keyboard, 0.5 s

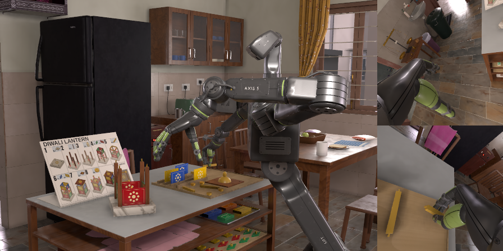R 112 524 2415, -1 100 -1, -57 0 82, 7, tips 15 33 125, 24 55 126, 7 56 125, -10 42 56, -22 42 51. L -27 245 1225, -1 100 0, 100 1 -9, 96, tips 15 12 123, 21 -106 124, 4 -106 125, -13 -107 122, -28 -104 102. Base. Camera 574, 0 12 99, 100 -1 0

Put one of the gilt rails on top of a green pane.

R> a3 r4 s6 x7 index -1 -1 -1 ring 0 1 -1 L> a3 f2 s5 B 74 98 -9.9
